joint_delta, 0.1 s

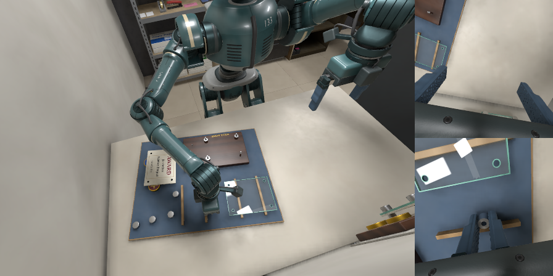R joints 70 41 -73 71 -105 88 -54, 558 -295 33, 0 0 -100, 99 -14 0, 16. L joints 123 20 -102 78 -60 97 -124, 483 81 325, 0 0 -100, 0 100 0, 110. Torso joints 357. Base. Camera 756 -308 685, -58 9 -81, 26 96 -8

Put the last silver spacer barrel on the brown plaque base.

R512515507563509531545485 B500500500
